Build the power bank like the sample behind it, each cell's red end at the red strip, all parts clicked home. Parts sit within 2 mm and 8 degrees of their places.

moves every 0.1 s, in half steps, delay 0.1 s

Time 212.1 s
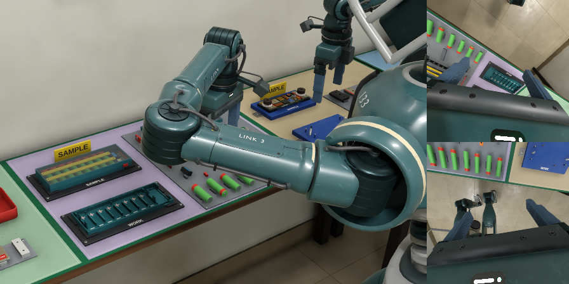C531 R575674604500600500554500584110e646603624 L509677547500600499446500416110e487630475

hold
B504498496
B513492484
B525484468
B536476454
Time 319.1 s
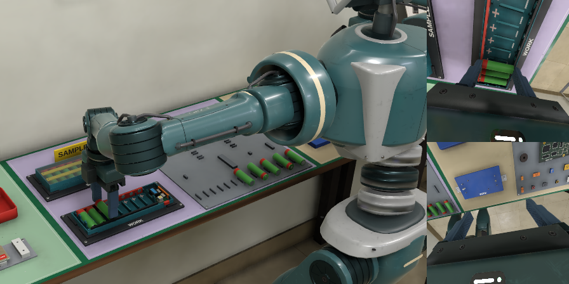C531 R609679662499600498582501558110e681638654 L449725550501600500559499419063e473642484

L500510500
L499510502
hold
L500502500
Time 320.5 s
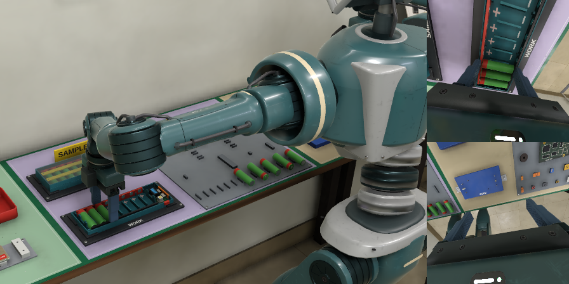C531 R609679662499600498582501558110e681638654 L449727550501600500559499419068e473643485

L498486499
L500494500
hold
L500500500500500500480
hold
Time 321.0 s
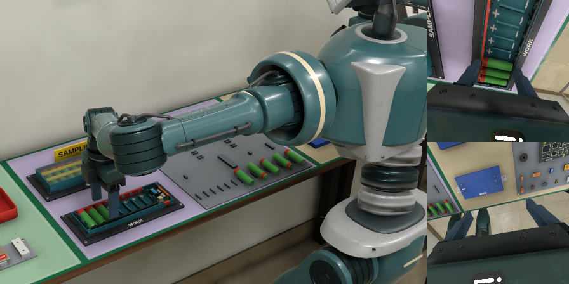C531 R609679662499600498582501558110e681638654 L449724550501600500559499419068e473642484

hold
hold
hold
hold
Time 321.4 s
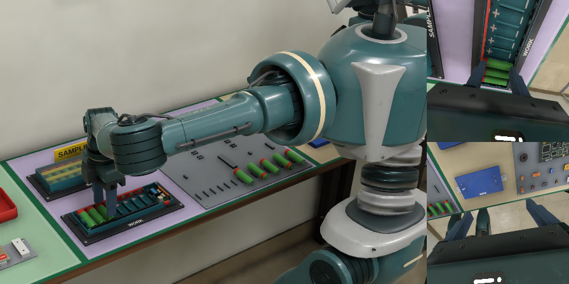C531 R609679662499600498582501558110e681638654 L449725550501600500559499419048e473642484

L500504500
L499514502
L499524502
L500532500
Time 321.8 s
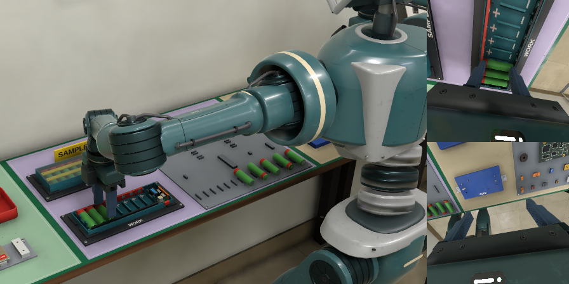C531 R609679662499600499582501558110e681638654 L449726550501600500559499419048e473643485

L500534500
hold
hold
L501508498
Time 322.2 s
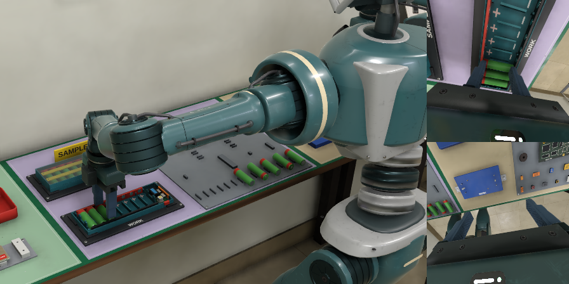C531 R610679662499600499581502558110e681638654 L449726550500600500559499419048e473643485

L504486502
L520474509
L539468521500500500527
L561478531
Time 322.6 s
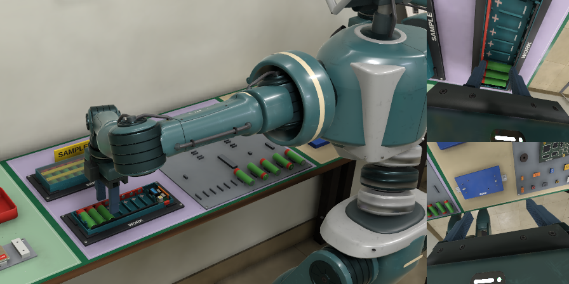C531 R609679662500600498582501558110e681638654 L451723552501600500559499419048e473642484

L577486543
L595490551
L606492556
L611494561e469522556
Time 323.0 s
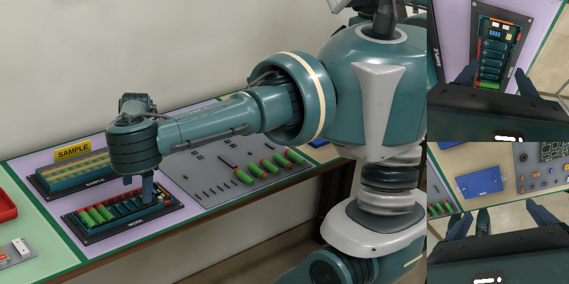C531 R609679662499600499582501558110e681638654 L469720561501600499559499419075e471644487

L611496561e467524571
L609498560e467528588
L612502557
L611502559
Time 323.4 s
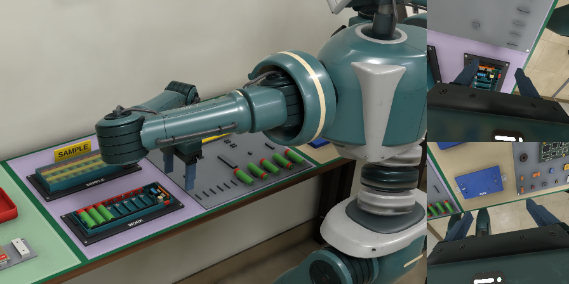C531 R609679662500600499582501558110e681638654 L495719575500600499559499419075e463651508

L611504561
L612506562
L608510557
L589512546
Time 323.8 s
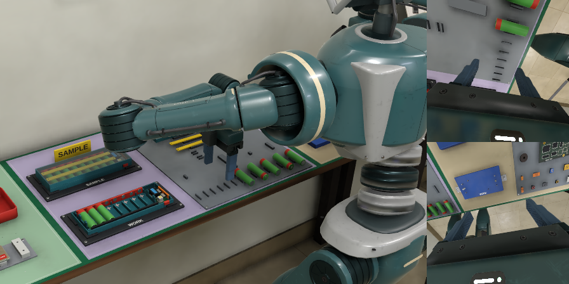C531 R609679662500600499582501558110e681638654 L515720586500600499559499419075e462659529

L570512535e524526586
L543514522
L526514515502500501500
L512508508
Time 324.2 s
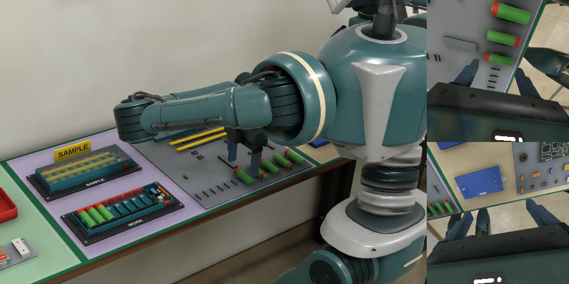C531 R609679662500600498582501558110e681638654 L528723592500600499559499419075e467666548

L504502502
hold
hold
hold
hold
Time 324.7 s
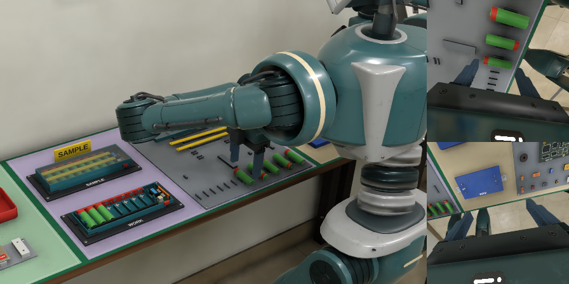C531 R609679662499600498582501558110e681638654 L529723593500600499559500419075e468667549

hold
L498502499
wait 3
L500506500
L500514500
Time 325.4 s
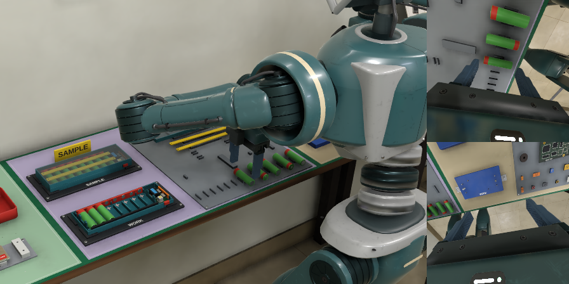C531 R609679662499600498582501558110e681638654 L529723593500600499559500419075e468667549

L500522500
L500524500
L500516500
hold
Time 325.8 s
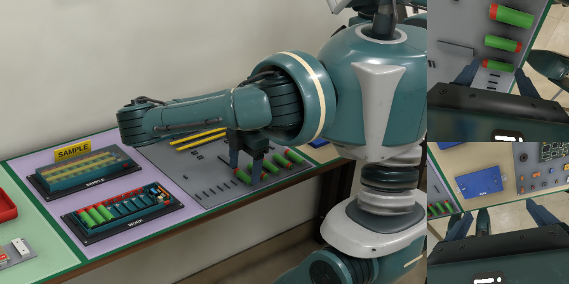C531 R609679662499600498582501558110e681638654 L529728593500600499559500419075e468669548

hold
L500500500500500500460
L500500500500500500460
L500500500500500500460
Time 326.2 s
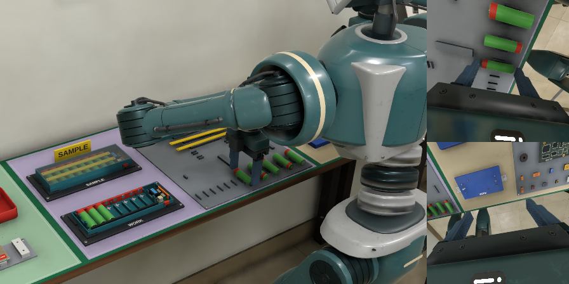C531 R609679662499600498582501558110e681638654 L529728593500600499559500419068e468669548

L500500500500500500460
L500500500500500500490
L500500500500500500490
L500500500500500500490
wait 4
L500478500
L498458499
